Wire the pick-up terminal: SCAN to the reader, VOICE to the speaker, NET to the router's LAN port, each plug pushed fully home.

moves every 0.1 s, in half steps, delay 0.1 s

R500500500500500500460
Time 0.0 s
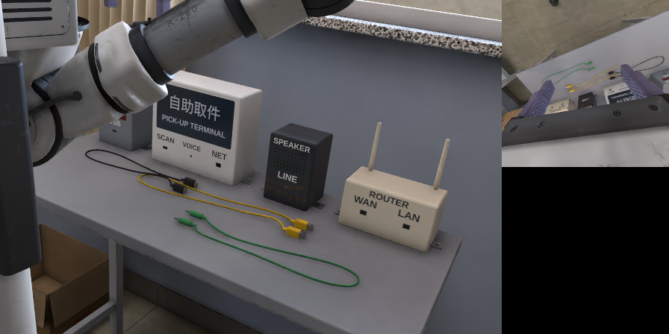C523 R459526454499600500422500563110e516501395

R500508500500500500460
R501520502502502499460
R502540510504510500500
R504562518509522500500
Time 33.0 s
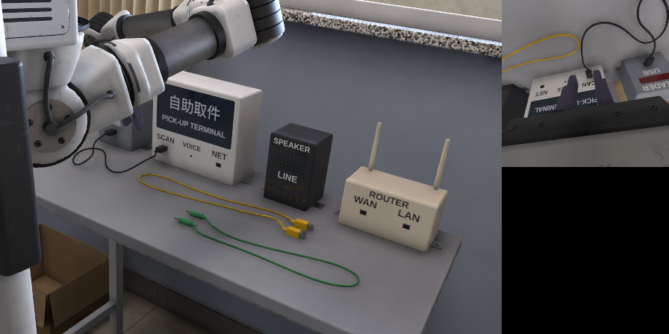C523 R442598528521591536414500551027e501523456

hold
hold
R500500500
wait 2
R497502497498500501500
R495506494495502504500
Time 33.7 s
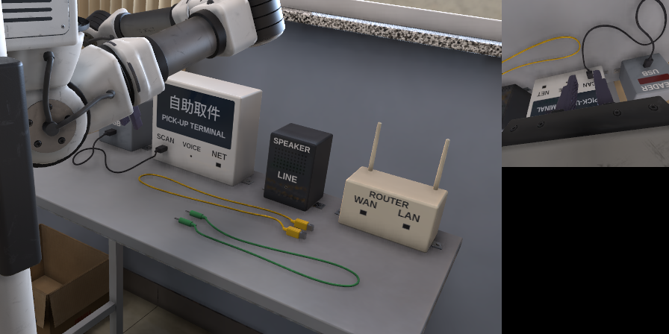C523 R442598527521591535414500551027e501523456

R491508486493504510500e503500497
R489512481491506515500e507498492
R485514476489506518500e508494490
R479516470486508522500e512498488
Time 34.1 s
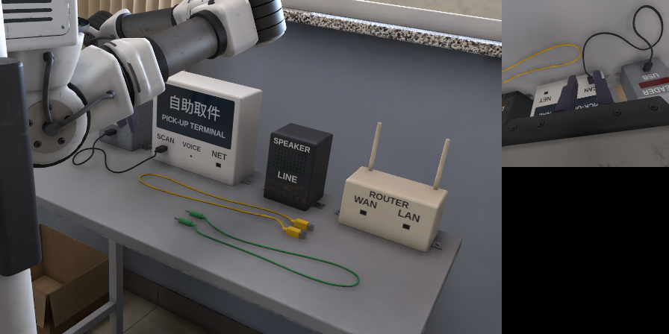C523 R440600524514594530416496553027e502523455

R475514465484512527500e514502487
R469512461484514532500e517504484
R465510459481516535500e517504484
R460504457478520539500e518502481
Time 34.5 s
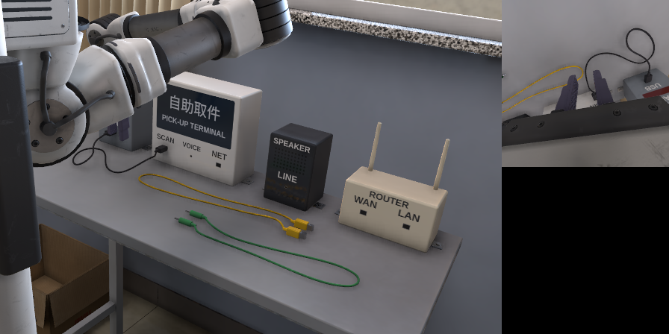C523 R434603517497598520422486561027e505523452

R456496457476524544500e519500478
R450488459475528547500e521500475
R448480464474530549500e523502474
R447468472475536551500e522504472
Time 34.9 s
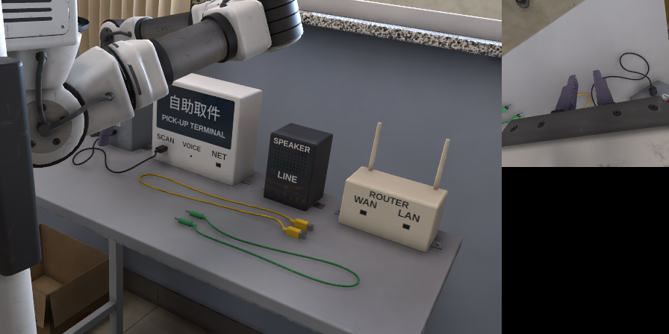C523 R425602509469595507441475577027e509523447

R449458480474540554500e525504469
R453446489472544555500e524504467
R461438501471548557500e525504464
R470432516470554558500e526504461
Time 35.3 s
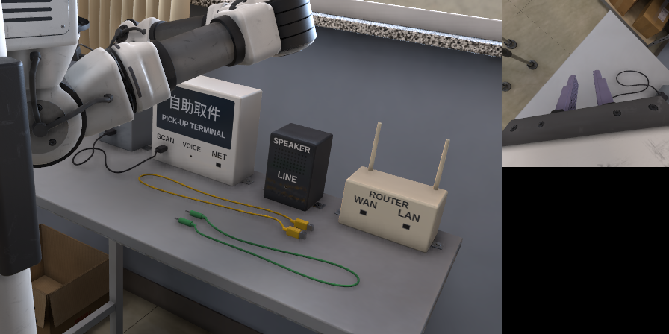C523 R414591506434575506482476595027e513523440

R484426532468558559500e526504461
R498424543467562557500e525506460
R516426554464566556500e525506458
R536432563463568554500e524506456
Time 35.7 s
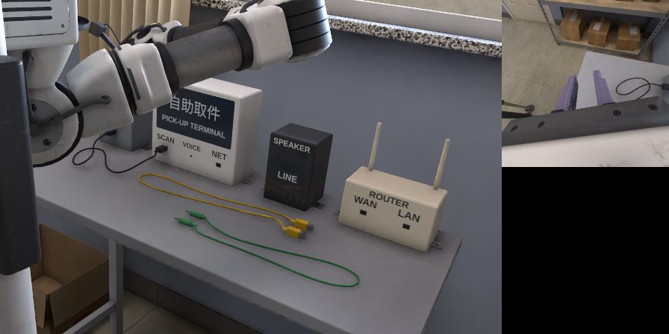C523 R412577513417551523524496597027e518523432

R556442569463570553500e520504458
R574454569460574552500e519506456
R591470568457574551500e520506453
R605486561456574549500e518506454
